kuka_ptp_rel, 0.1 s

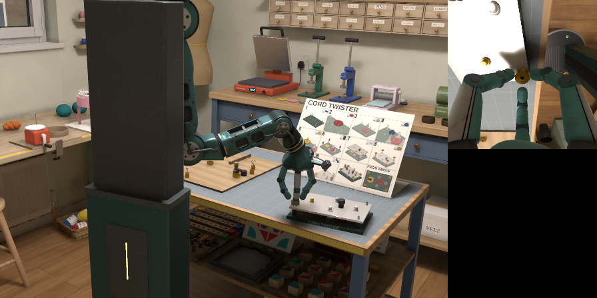R joints 55 -1 111 8 -71 168, 296 -285 71, 0 -1 -100, -73 68 0, 30, tips 0 -23 152, 20 11 152, -20 12 152. Torso joints 812. Base. Camera -1104 -644 651, 88 37 -29, 40 -92 2

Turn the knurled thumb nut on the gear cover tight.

PTP_REL {A1 0.01, A2 0.09, A3 0.49, A4 -0.02, A5 -0.57, A6 0.07}
GRIP(31.3)
SET_thumb({thumb_x 0.0, thumb_y -1.2, thumb_z -0.3})
